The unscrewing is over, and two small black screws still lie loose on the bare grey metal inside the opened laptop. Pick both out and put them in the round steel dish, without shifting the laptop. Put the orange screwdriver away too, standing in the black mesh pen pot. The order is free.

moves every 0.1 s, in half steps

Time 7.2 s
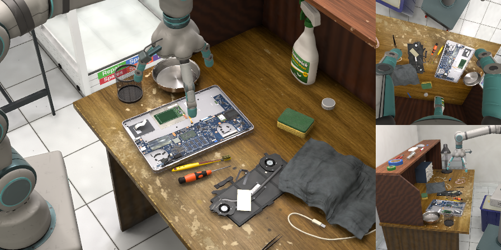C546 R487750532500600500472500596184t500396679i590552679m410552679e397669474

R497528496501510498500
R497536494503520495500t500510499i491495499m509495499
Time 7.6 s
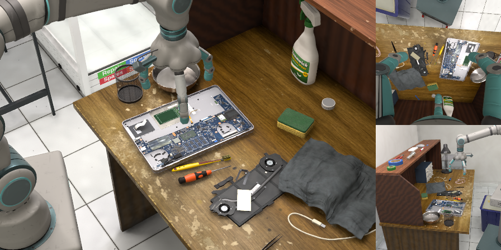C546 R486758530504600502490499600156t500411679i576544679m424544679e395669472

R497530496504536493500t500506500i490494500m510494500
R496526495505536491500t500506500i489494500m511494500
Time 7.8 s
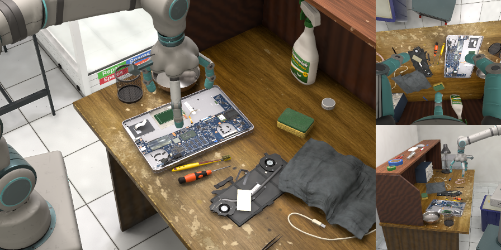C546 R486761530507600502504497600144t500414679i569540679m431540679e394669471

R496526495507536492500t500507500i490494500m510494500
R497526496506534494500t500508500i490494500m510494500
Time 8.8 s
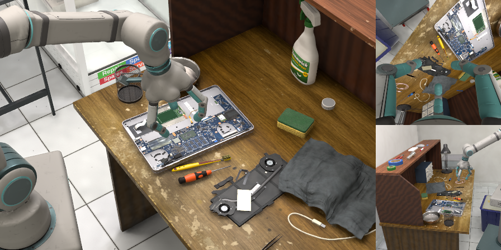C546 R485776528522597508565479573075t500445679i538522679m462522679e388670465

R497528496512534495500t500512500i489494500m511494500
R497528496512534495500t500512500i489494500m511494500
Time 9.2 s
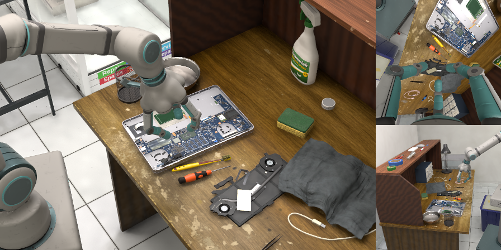C546 R485783527528595510581471551049t500461679i527516679m473516679e386671463

R497526496514534496500t500512500
R497528496514534496500t500502499i493496498m507496498
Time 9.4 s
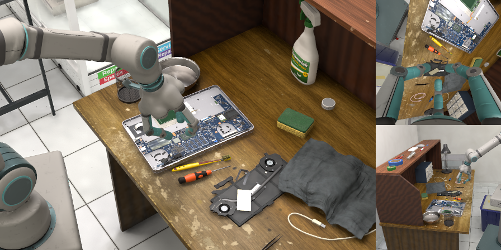C546 R485786527531595511587467538040t500469679i525515679m475515679e386671463

R497528496514534496500t500509496i485491493m515491493
R499526497516534495500t500504499i495497498m505497498
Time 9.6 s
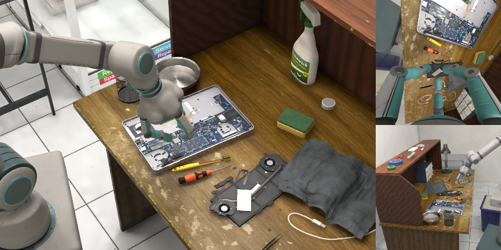C546 R485788527533594511590465528031t500469677i519511677m481511677e386671462

R499526497516532495500t500510497i493496496m507496496
R497528496515532497500t500498503i509505504m491505504
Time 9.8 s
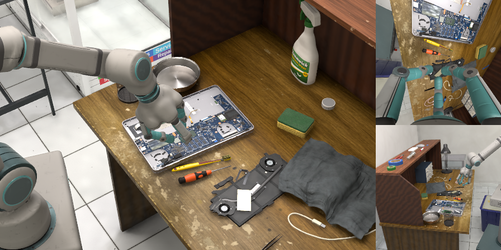C546 R485792526537592513592462510020t500476676i515509675m485509675e385672462

R497528498518532496500
R497528498518532496500
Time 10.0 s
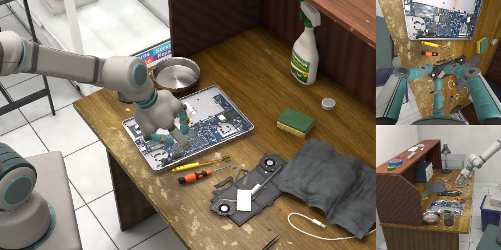C546 R485795526539591514592461496034t500472679i523513678m477513678e385673461

R497528496517532498500t500499500
R499528497518534496500
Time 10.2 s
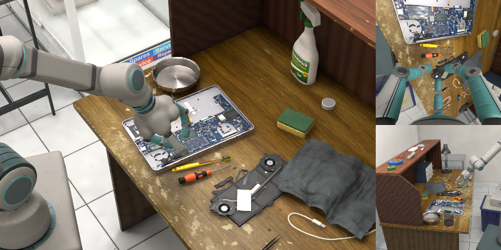C546 R485798526542590515590461482037t500471679i524514679m476514679e385674461

R499528497518534496500
R497528496520532497500
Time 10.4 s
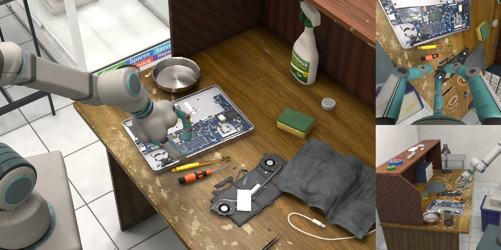C546 R485801526545588515586461468037t500472679i524514679m476514679e384675461

R497526496522530498500
R497528496522530498500
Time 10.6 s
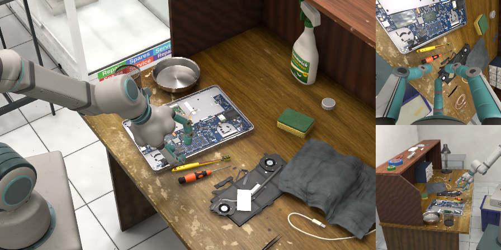C546 R484804525547586517582464455037t500472679i524514679m476514679e383678460

R499528497520532497500
R499534497520530497500
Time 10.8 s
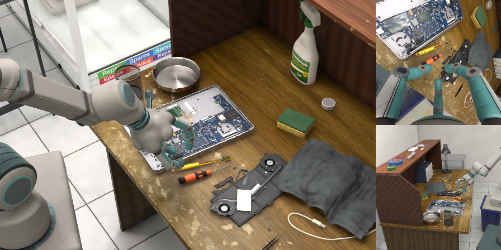C546 R485808525550585517575467443037t500472679i524514679m476514679e382682459

R497544496520526497500
R497544496514518499500
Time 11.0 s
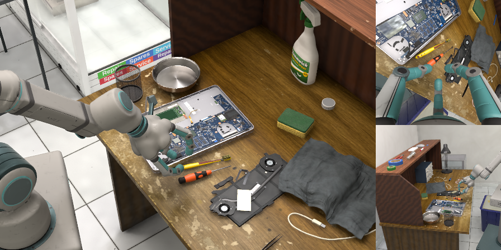C546 R484813525552583518569471434037t500472679i524514679m476514679e381687458

R499534497507508499500
R499522497
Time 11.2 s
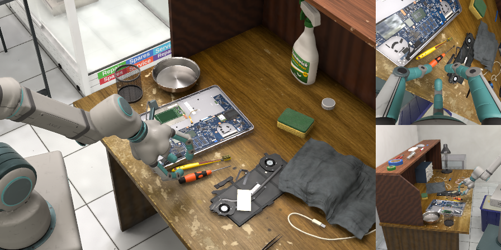C546 R484816525553583518568472432037t500472679i524514679m476514679e380691457

R498512499
hold
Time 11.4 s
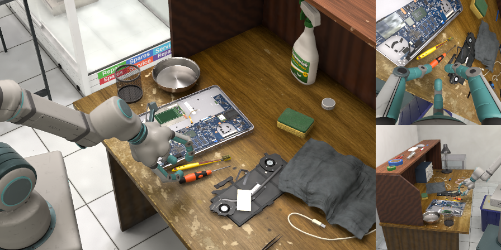C546 R484818525553583518568472432037t500472679i524514679m476514679e380693457

R500502500
hold
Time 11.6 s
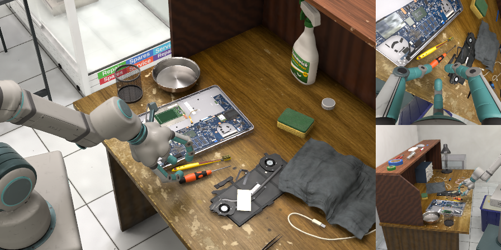C546 R484818525553583519568472432037t500472679i524514679m476514679e380693457

hold
R502500501
R508510502
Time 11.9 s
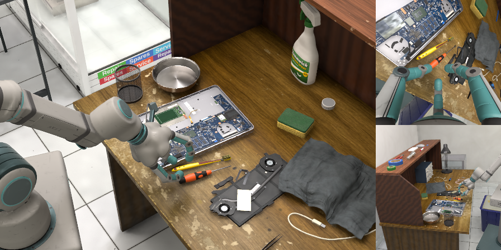C546 R484818525553583519568472432037t500472679i524514679m476514679e380693458

R516520504
R525532509
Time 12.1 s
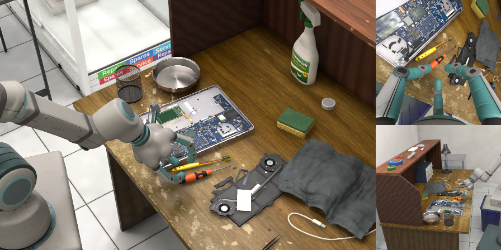C546 R486820525553583518568472432037t500472679i524514679m476514679e382694459

R532540513500498500500
R527546508
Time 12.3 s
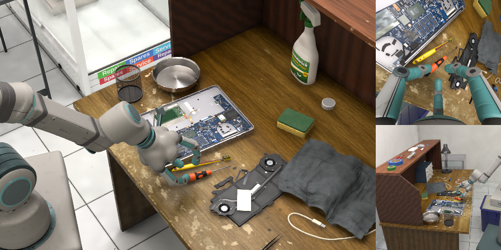C546 R489825527552583518568472433037t500472679i524514679m476514679e385697463

R519544506
R511534504
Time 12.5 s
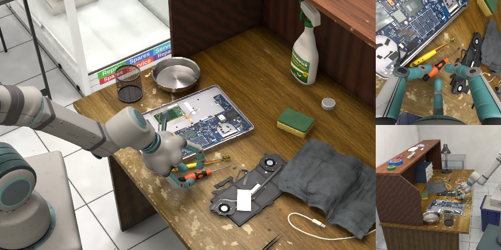C546 R492830527552583519569472433037t500472679i524514679m476514679e388702465

R506524501
R502516501e504508505
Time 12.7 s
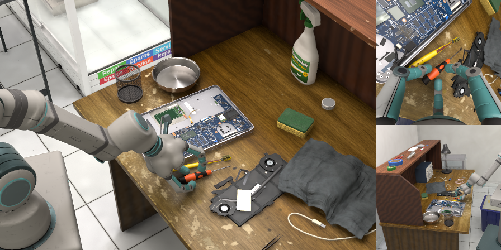C546 R492833528552583519569472433037t500472679i524514679m476514679e388704465

R502510501e508498507
R498510499t500498501
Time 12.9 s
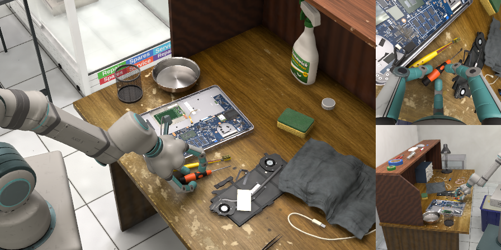C546 R493833528553583519569472433035t500473678i524514679m476514679e389704466

hold
Rt500496502m498500500
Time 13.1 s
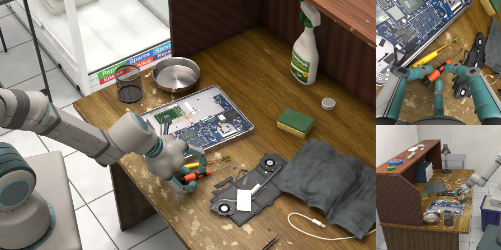C546 R493833528553583519569472433035t500474677i524514679m476515678e389704466

R499508497
Rt500502502i496498500m503497501
R499510497t500507502m507495501
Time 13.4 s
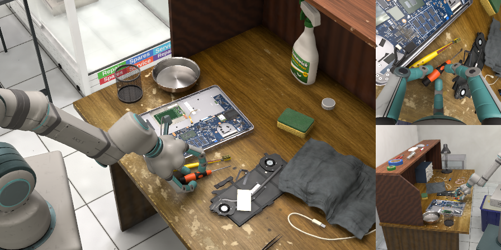C546 R493833528553583520569472433031t500476678i523513679m478514679e389704466

R499512497t500503501i495497500m503497500
Rt500503501i495497500m504497500
